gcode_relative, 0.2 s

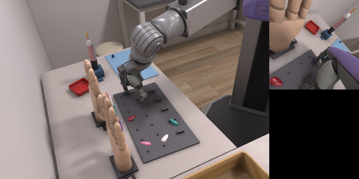R 647 -326 827, 6 16 -98, -34 -92 -17, 43, tips 15 5 121, 15 90 121, 6 36 87, -9 32 78, -19 33 70. Base. Camera 1126 35 1312, -64 -47 -61, -52 85 -11

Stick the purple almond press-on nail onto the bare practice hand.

G91 G1 X-0.1 Y1.1 Z-1.7 A0.0 B0.0 C0.0 S43.1
